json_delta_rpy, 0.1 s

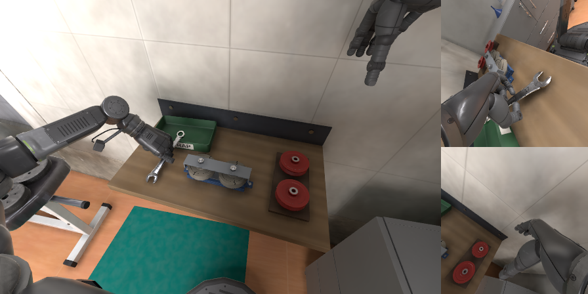R 473 -160 1264, 0 0 -100, 100 0 0, 96, tips 15 -12 123, 21 106 124, 4 106 125, -13 107 122, -28 104 102. L 444 296 902, 25 -8 -97, 27 96 -1, 9, tips 17 -29 107, 18 -63 109, 6 -44 66, -10 -41 58, -21 -41 53. Base. Head 14 46. Camera 81 -1 1415, 66 18 -73, 24 -97 -2

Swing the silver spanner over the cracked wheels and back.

{"left": {"grip": 0.14, "thumb": {"thumb_x": 0.0, "thumb_y": -1.7, "thumb_z": -0.4}, "index": {"index_x": -0.1, "index_y": 1.0, "index_z": 0.0}, "middle": {"middle_x": 0.0, "middle_y": 0.0, "middle_z": 3.0}, "ring": {"ring_x": 0.0, "ring_y": 1.0, "ring_z": 2.0}, "little": {"little_x": 0.0, "little_y": -1.0, "little_z": 1.0}}}
